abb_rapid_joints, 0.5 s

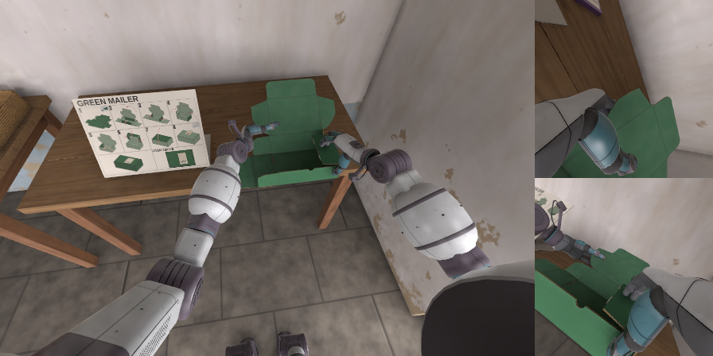R joints 6 38 -5 110 39 -39 6, 632 -326 89, 35 18 -92, 91 17 38, 100, tips 21 -2 153, 30 118 154, 6 118 154. L joints 34 -1 -23 70 39 -27 87, 838 -125 98, 39 -92 0, -75 -32 58, 70, tips 21 -13 153, 30 -103 155, 6 -103 154. Torso joints 555. Base. Camera 118 -10 744, 57 -8 -82, -14 -99 0
T_ROB_R: MoveAbsJ [5.8,38.2,-4.7,109.8,38.8,-38.8,6.2], vmax, fine, tool0;
T_ROB_R: g_MoveTo 100.3;
T_ROB_R: Set_thumb [21.3,-2.4,153.4];
T_ROB_R: Set_index [30.0,118.2,154.3];
T_ROB_R: Set_middle [5.7,118.4,154.2];
T_ROB_L: MoveAbsJ [33.9,-0.5,-22.6,70.2,38.9,-26.7,86.8], vmax, fine, tool0;
T_ROB_L: g_MoveTo 69.9;
T_ROB_L: Set_thumb [21.3,-12.9,153.1];
T_ROB_L: Set_index [29.5,-103.4,154.5];
T_ROB_L: Set_middle [6.1,-102.9,154.2];
Set_torso [554.9];
Set_base [0.0,0.0,0.0];

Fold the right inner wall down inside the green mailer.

T_ROB_R: MoveAbsJ [6.1,38.3,-4.9,109.7,39.0,-39.2,6.2], vmax, fine, tool0;
T_ROB_R: g_MoveTo 99.1;
T_ROB_R: Set_thumb [21.4,-1.8,153.2];
T_ROB_R: Set_index [30.0,118.3,154.3];
T_ROB_R: Set_middle [6.1,115.0,154.3];
T_ROB_L: MoveAbsJ [38.0,9.9,-34.5,74.9,51.4,-26.8,81.1], vmax, fine, tool0;
T_ROB_L: g_MoveTo 69.7;
T_ROB_L: Set_thumb [21.2,-12.7,153.1];
T_ROB_L: Set_index [30.5,-102.7,154.5];
T_ROB_L: Set_middle [6.1,-102.4,154.3];
Set_base [-0.1,0.0,0.0];
